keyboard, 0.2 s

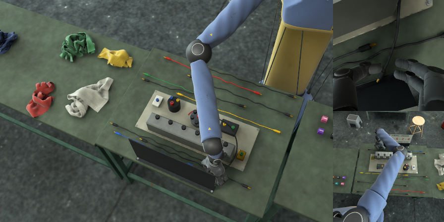R 83 1737 527, -2 100 -8, 65 -5 -76, 28, tips 0 -26 158, 15 24 160, -15 24 160. Base. Camera 2623, -8 88 47, 100 9 0

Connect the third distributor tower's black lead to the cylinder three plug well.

> f5
